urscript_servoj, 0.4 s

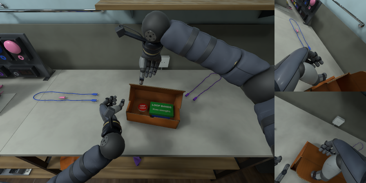R joints 92 9 -74 88 70 -97 78, 528 61 244, -26 11 -96, 97 -2 -26, 65, tips 15 7 124, 21 87 125, 4 87 125, -12 87 122, -28 89 109. L joints 2 20 -42 138 -51 -88 140, 467 162 148, 93 -26 -25, -24 -97 9, 27, tips 15 -26 125, 21 -68 126, 4 -68 125, -13 -69 121, -27 -71 110. Torso joints 630. Base. Head 10 45. Camera 131 14 563, 69 12 -71, 18 -98 0
servoj([1.6066, 0.1634, -1.2851, 1.5321, 1.2286, -1.6981, 1.3666]) # right
rq_move(84) # right
set_thumb([0.015, 0.007, 0.124]) # right
set_index([0.021, 0.087, 0.125]) # right
set_middle([0.004, 0.087, 0.125]) # right
set_ring([-0.012, 0.087, 0.122]) # right
set_little([-0.028, 0.089, 0.109]) # right
servoj([0.0320, 0.3537, -0.7359, 2.4058, -0.8958, -1.5380, 2.4400]) # left
rq_move(184) # left
set_thumb([0.015, -0.026, 0.125]) # left
set_index([0.021, -0.068, 0.126]) # left
set_middle([0.004, -0.068, 0.125]) # left
set_ring([-0.013, -0.069, 0.121]) # left
set_little([-0.027, -0.071, 0.110]) # left
set_torso([0.630])
set_base([0.000, 0.000, 0.0000])
set_head([0.1779, 0.7890])

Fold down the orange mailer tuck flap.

servoj([1.6080, 0.1617, -1.2852, 1.5320, 1.2283, -1.6991, 1.3676]) # right
rq_move(79) # right
set_thumb([0.014, 0.006, 0.124]) # right
set_little([-0.028, 0.090, 0.109]) # right
servoj([0.0737, 0.4886, -0.6356, 2.4060, -0.5525, -1.5020, 2.2842]) # left
rq_move(110) # left
set_thumb([0.015, -0.012, 0.125]) # left
set_index([0.021, -0.081, 0.126]) # left
set_middle([0.004, -0.082, 0.125]) # left
set_ring([-0.013, -0.082, 0.121]) # left
set_little([-0.027, -0.084, 0.109]) # left
set_base([0.000, 0.000, 0.0003])
